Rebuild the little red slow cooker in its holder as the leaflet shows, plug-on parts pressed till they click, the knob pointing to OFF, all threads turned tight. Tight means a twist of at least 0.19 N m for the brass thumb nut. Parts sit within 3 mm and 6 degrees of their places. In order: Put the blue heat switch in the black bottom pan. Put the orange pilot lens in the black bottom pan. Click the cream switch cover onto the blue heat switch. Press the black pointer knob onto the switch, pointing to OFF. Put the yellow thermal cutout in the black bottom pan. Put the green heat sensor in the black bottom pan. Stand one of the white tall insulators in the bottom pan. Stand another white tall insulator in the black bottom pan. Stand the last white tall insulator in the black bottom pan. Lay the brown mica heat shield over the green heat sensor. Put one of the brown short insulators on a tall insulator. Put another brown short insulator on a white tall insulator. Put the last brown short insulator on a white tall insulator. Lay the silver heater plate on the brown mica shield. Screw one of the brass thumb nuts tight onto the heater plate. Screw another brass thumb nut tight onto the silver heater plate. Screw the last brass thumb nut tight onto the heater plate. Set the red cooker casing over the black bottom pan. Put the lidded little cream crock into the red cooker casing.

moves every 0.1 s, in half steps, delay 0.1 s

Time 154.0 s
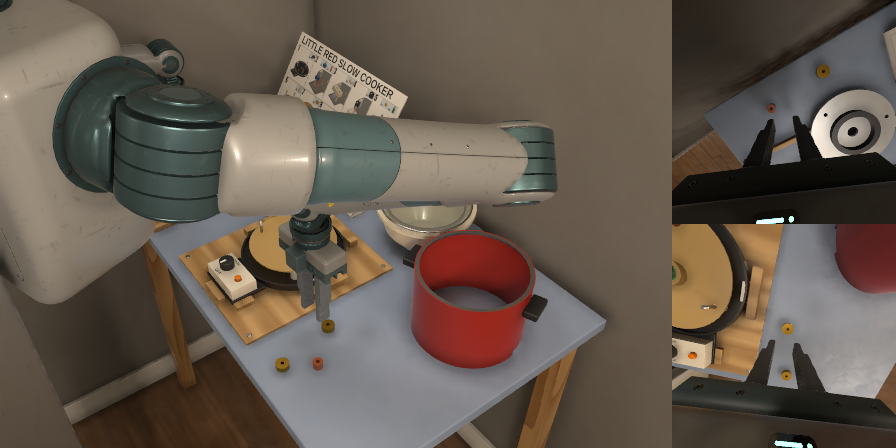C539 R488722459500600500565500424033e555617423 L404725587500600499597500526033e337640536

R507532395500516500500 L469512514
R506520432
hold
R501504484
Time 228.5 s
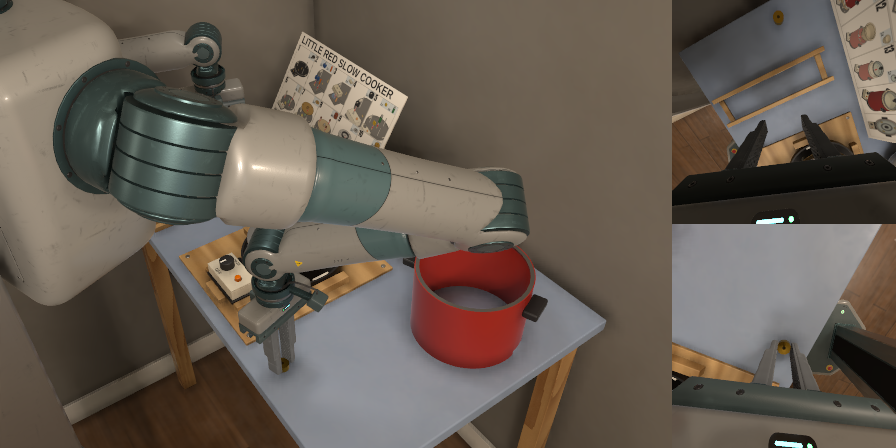C539 R473736440500600499438499422023e548634421 L433704558500600501595500532064e350641539

R501438515500490500500e512454528
R503414546500472500500e509424558
R504408579500456500500e502398587
R505414607500440500500e489386602
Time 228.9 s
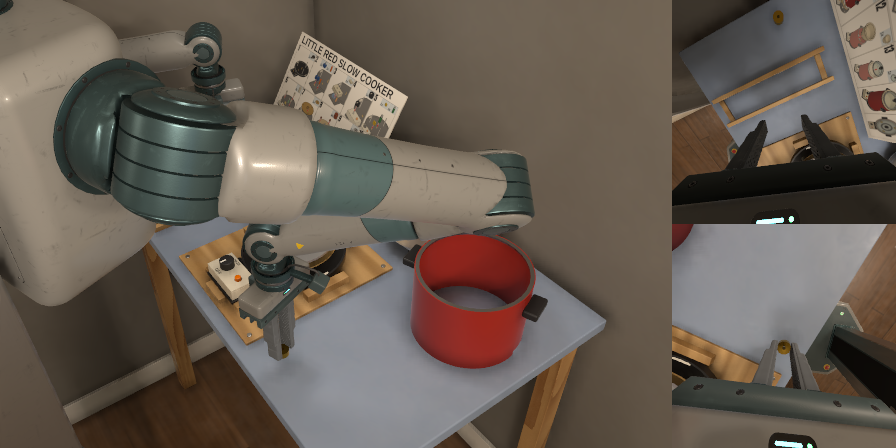C539 R473727443500600500444500417023e549629424 L433704558500600501595500532064e350641539

R507424627500430500500e480374609
R507432636500424500500
R506436639500422500500
R506436639500422500500
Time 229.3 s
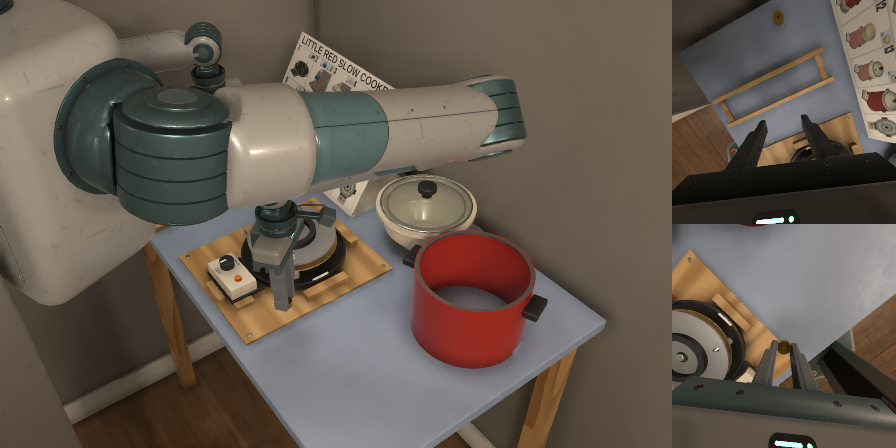C539 R474717460500600499473499404023e547611440 L433704558500600501595500532064e350641539

R508440638502422499500
R507456629503428501500
R506478614503436501500
R504512583503452501500e462486540
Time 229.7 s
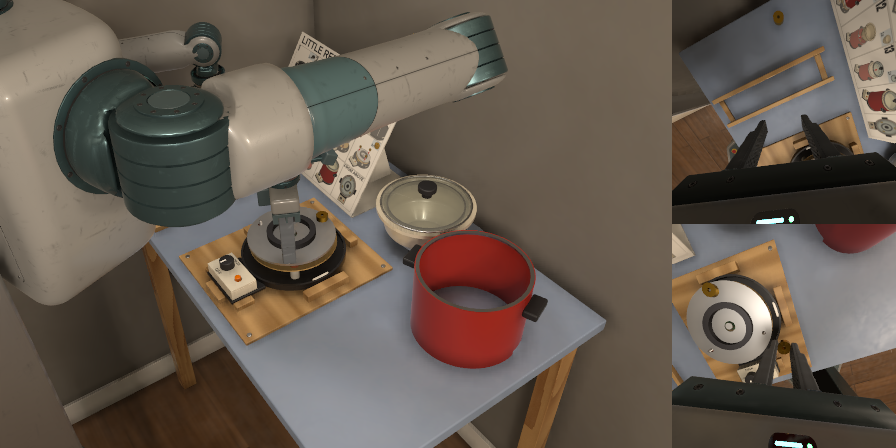C539 R475708484500600499519499402023e540595453 L433704558500600501595500532064e350641539

R502538553502468499500e469518527
R502540526e478522518
R503526510e488518508
Re496510502
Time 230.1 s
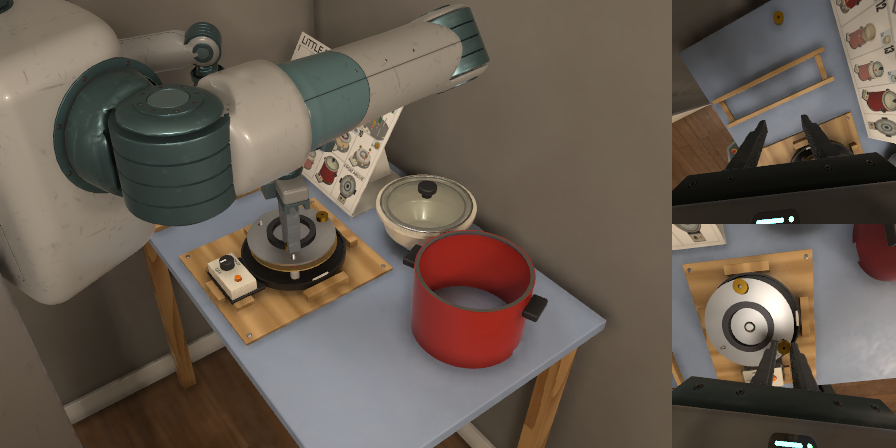C539 R476712493501600499536499407023e535595458 L433704558500600501595500532064e350641539

R501502497501498502500
hold
hold
R499498498500500500500
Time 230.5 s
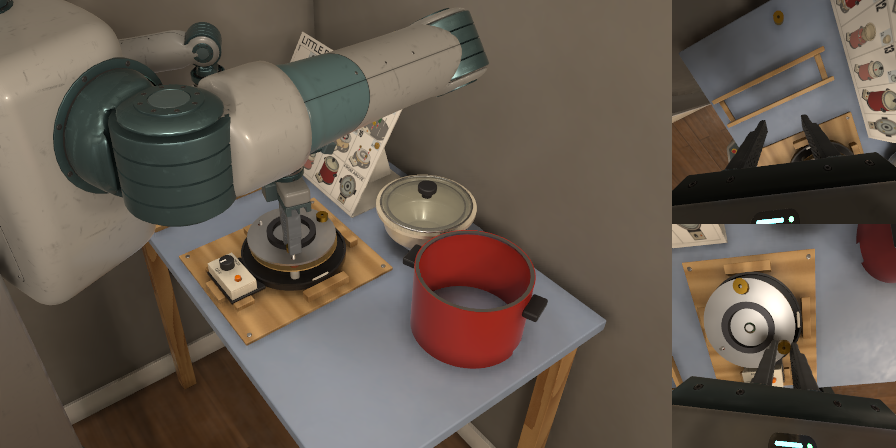C539 R476713493500600500537500407023e535596458 L433704558500600501595500532064e350641539

hold
R499502498499500498500
R501506497
R501510497
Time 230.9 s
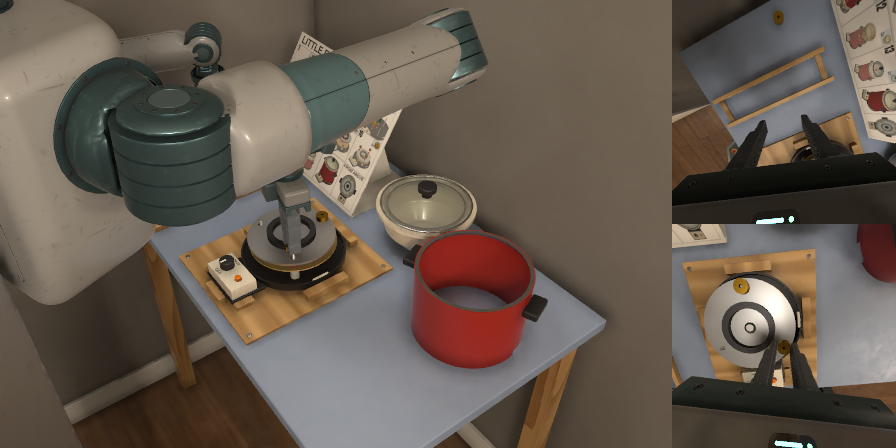C539 R476713493500600500537499407023e535596458 L433704558500600500595500532064e350641539

R501510497
R501510497
R501512497
R501512497
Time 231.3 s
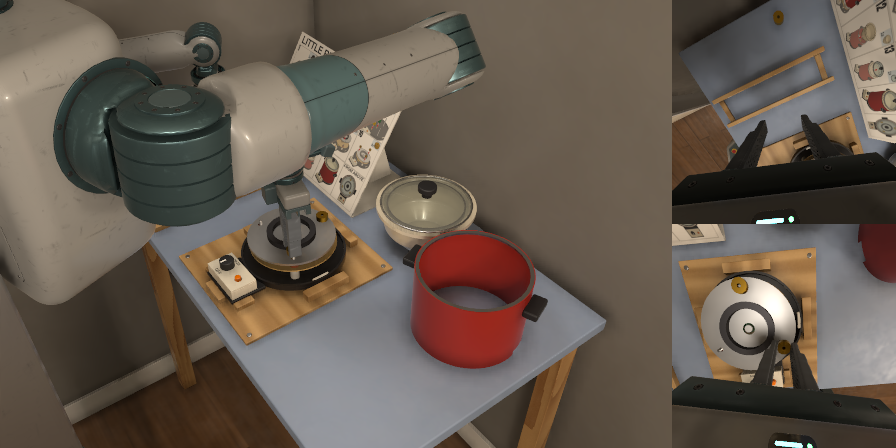C539 R476715493501600499537499407023e534597458 L433704558500600500595500532064e350641539

R501512497
hold
hold
R501498497
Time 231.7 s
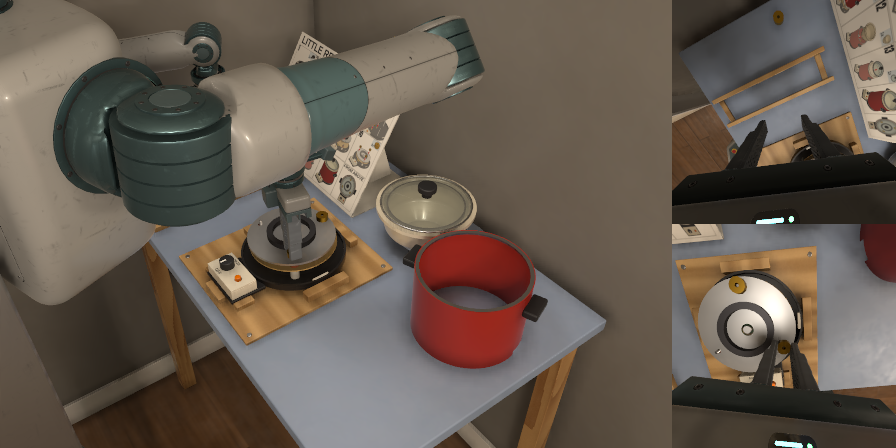C539 R476717493501600499537499407023e534599458 L433704558500600501595500532064e350641539

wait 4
R499498498
R499498498500518500505
R499498498500560500500
R499498498500602500500
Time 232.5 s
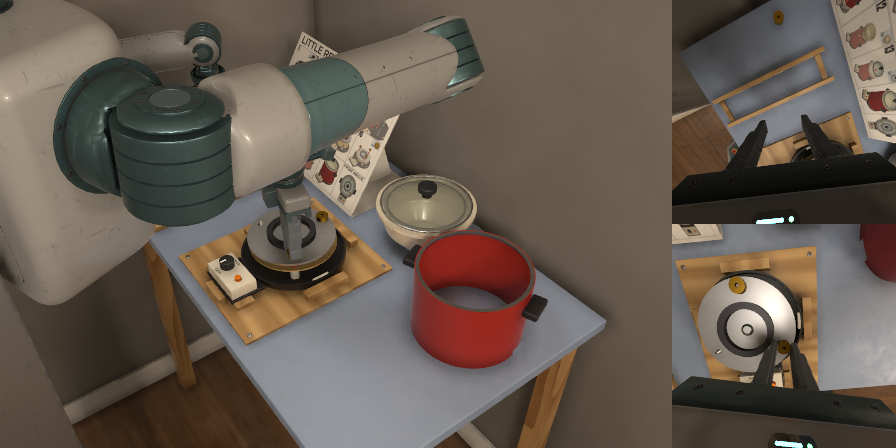C539 R476717493501600499536499407023e534599458 L433704558500600500595500532064e350641539

R499498498502632499500e515538477
R499498498502646499500
R499498498502652499500
R499498498502654499500e513546473
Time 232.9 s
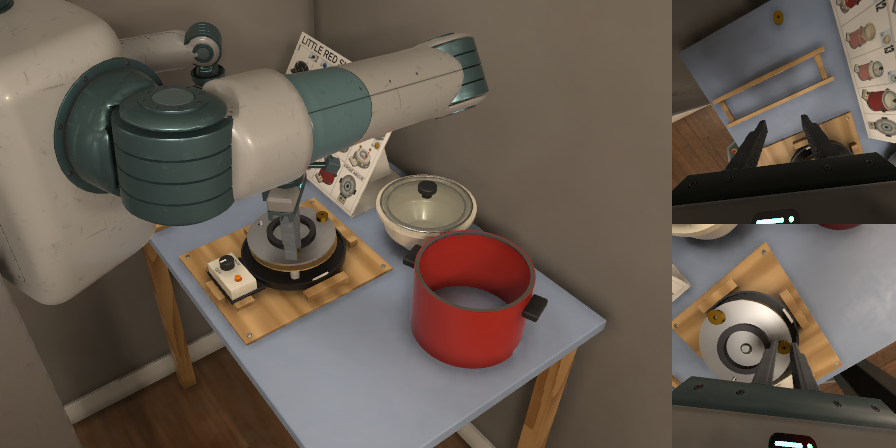C539 R476717493501600499476499403023e536604455 L433704558500600500595500532064e350641539

R499498498502654499500
R499498498502654499500
R499498498502654499500e508548471
R499498498502654499500
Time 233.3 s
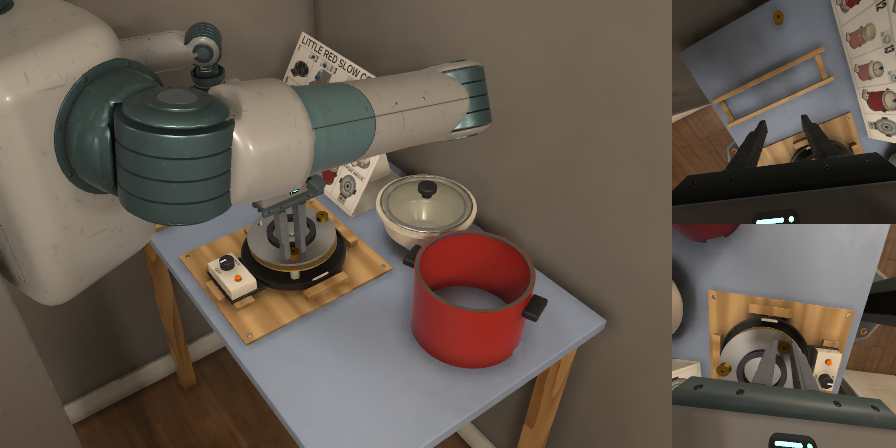C539 R476717493501600499412500452023e538612451 L433704558500600500595500532064e350641539

R499498498502656499500
R499498498502656499500e502550472
R499498498501656497500
R499498498501654497500
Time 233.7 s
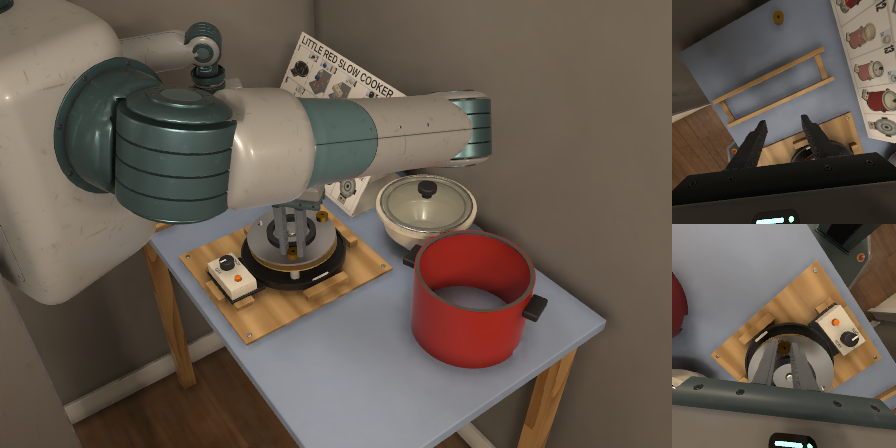C539 R476717493500600499403501523023e539619446 L433704558500600501595500532064e350641539

R499498498501654497500
R499500498502620499500
R499500498502536499500e498510496
R499500498501448502510
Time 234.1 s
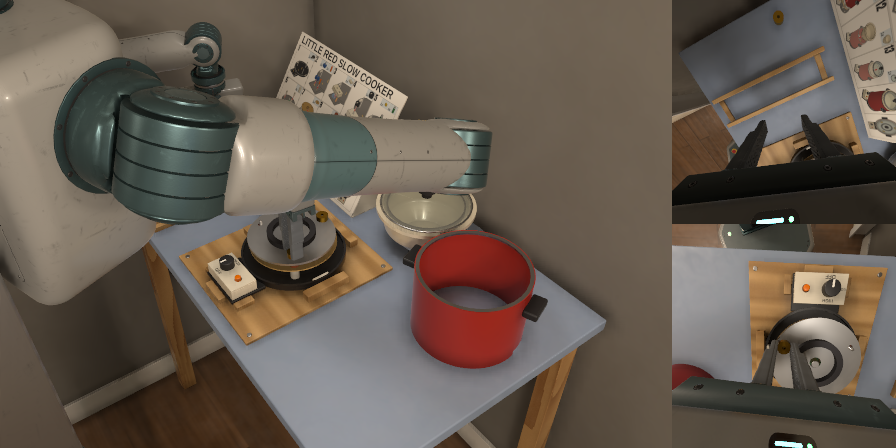C539 R476717493501600499458501591023e538628441 L433704558500600500595500532064e350641539

R499500498501386502500
R499498498499360503500e501450529
R498498496498350501500
R500498496498348501500
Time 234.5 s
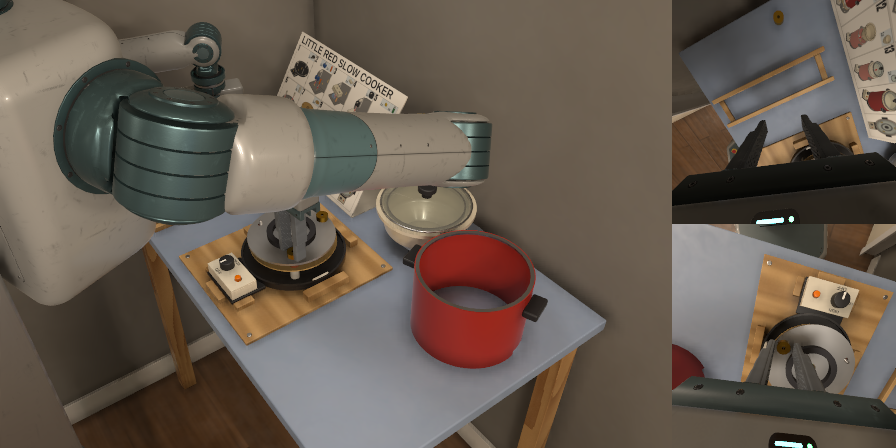C539 R476717493500600499427501568033e539624444 L433704558500600500595500532064e350641539

R500498496499346503500e496448531
R501498497499346503500
R501498497499346503500
R501498497499346503500e490450530
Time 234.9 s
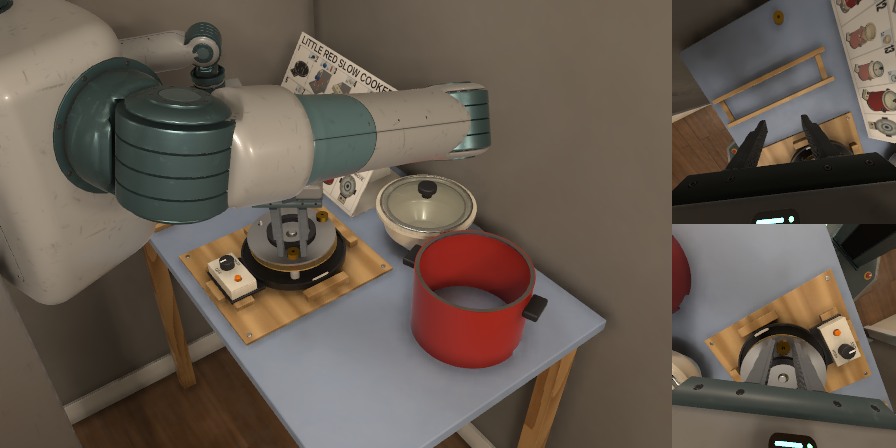C539 R476717493501600499400501503033e538615448 L433704558500600500595500532064e350641539

R501498497499346503500
R501498497499346503500
R501498497501346502500e484452531
R501498497501346502500
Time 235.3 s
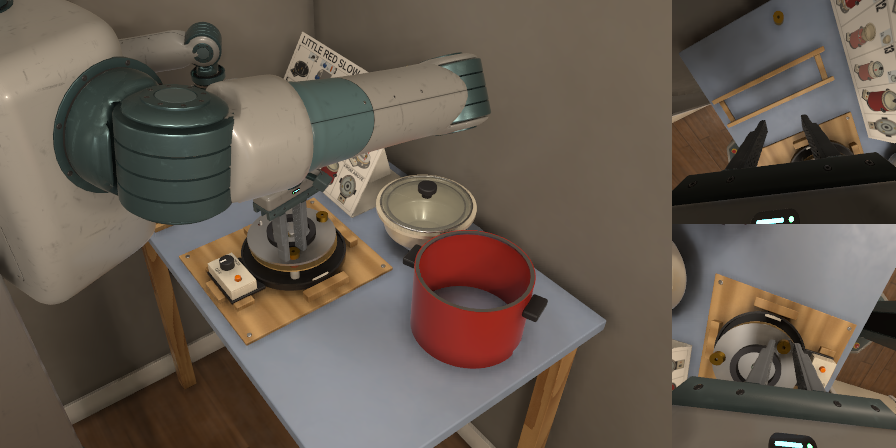C539 R476717493500600499438499421033e537608453 L433704558500600501595500532064e350641539

R501498497498346501500
R501498497498346501500
R501496497498346501500
R501498497499346503500e478458527
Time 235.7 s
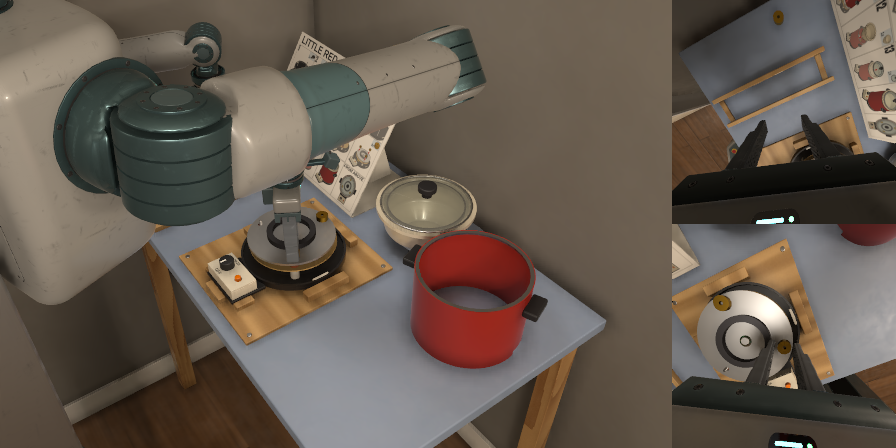C539 R476717493501600499516499401033e534601457 L433704558500600500595500532064e350641539

R501498497499344503500
R501498497499344503500
R501498497500346500500
R501498497500346500500e474464524
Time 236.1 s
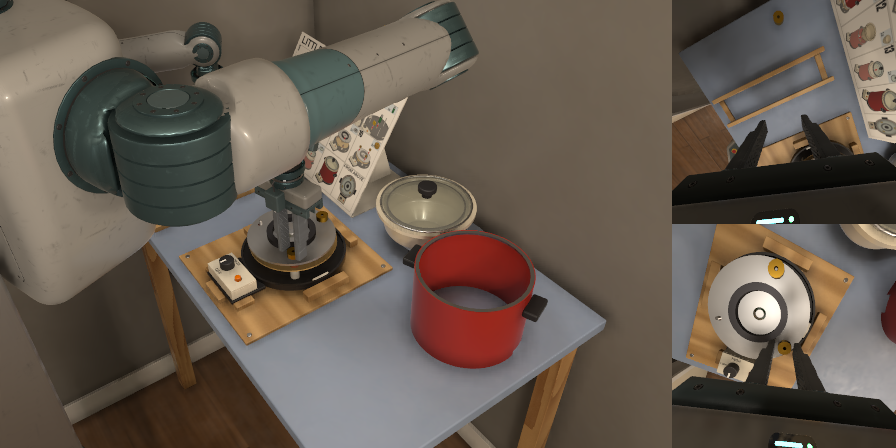C539 R476717493500600499584499446033e531594461 L433704558500600501595500532064e350641539

R501498497500346500500
R498498496498380501500e488488511
R498498496500464500500e528546472
R500500496500552500487e555596440
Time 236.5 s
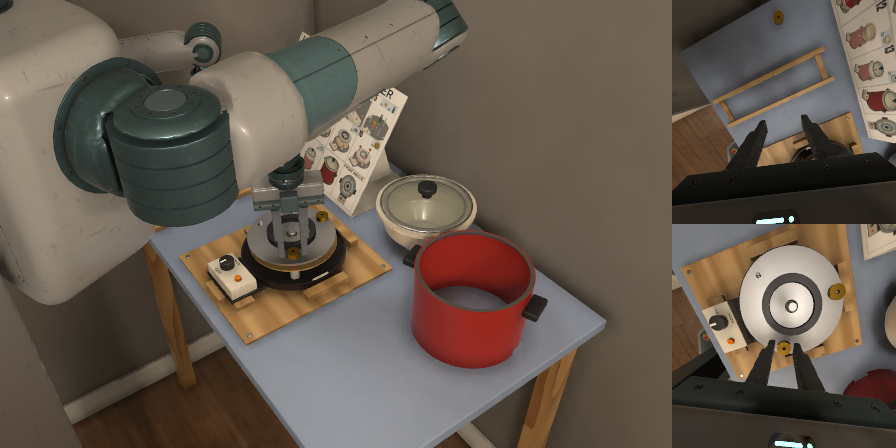C539 R476717494501600499597500522033e528589465 L433704558500600500595500532064e350641539

R503500496500614500500
R500500496502642499500
R500500496502652499500
R498500496502656499496
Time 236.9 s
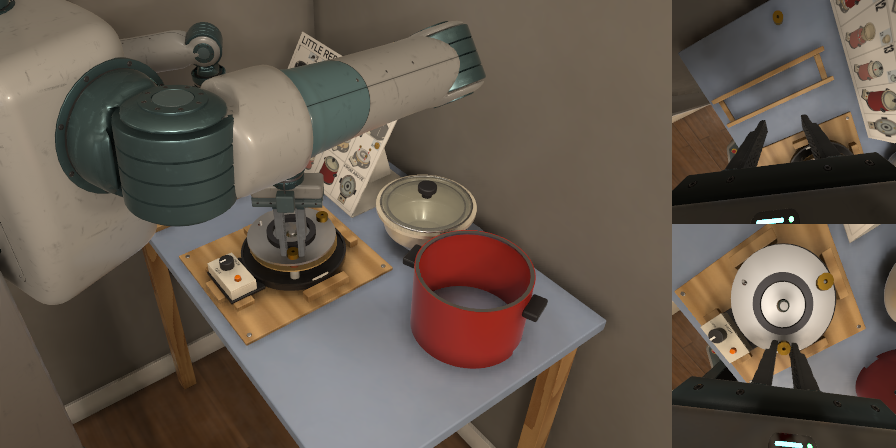C539 R476717493501600499599499485023e535602457 L434704558500600501595500532064e350641539

R498500496502656499500
R498500496502656499500
R498500496502656499500
R498500496503656501500e510548470
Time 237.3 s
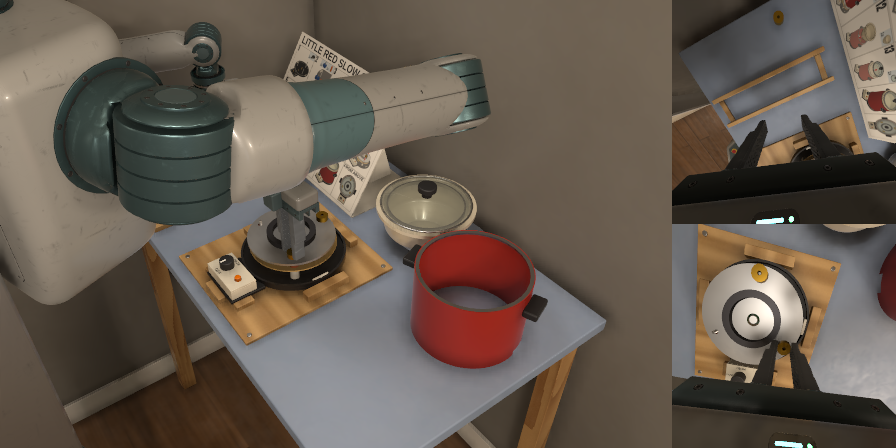C539 R476717493501600499556498417023e537610452 L433704558500600500595500532064e350641539

R496500497503656501500
R496500497503656501500
R497498499502656499500
R497498499502656499500
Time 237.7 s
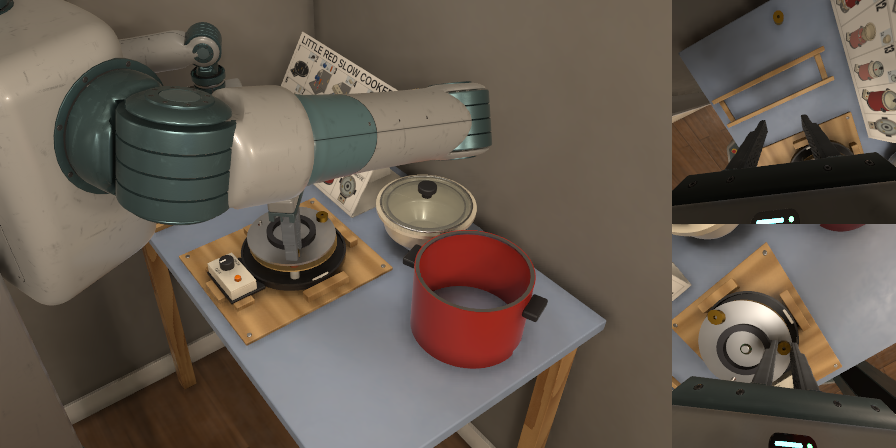C539 R476717493501600499487499401023e539617447 L433704558500600500595500532064e350641539

R497498499502656499500
R497498499502656499500
R498498501504656498500e493554470
R498498501504656498500
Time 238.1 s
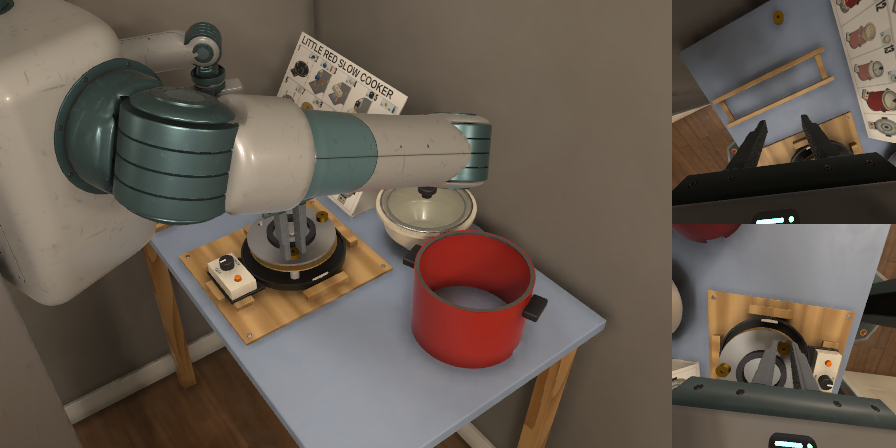C539 R476717493501600498412500452023e539626442 L433704558500600500595500532064e350641539

R498498501504656498500
R498498501504656498500e487554471
R500498500502656499500
R500498500502656499500
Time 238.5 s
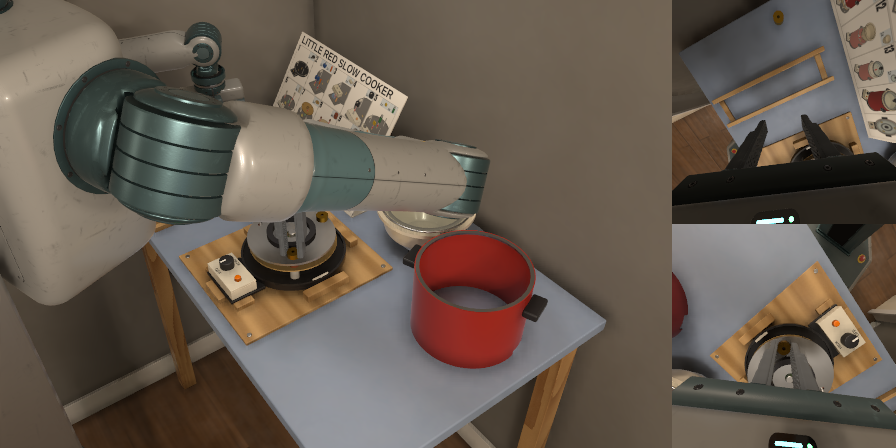C539 R476717493501600499405501532023e537635437 L433704558500600501595500532064e350641539

R500498500502656499500
R500498500501638497500
R500498500501596497500
hold
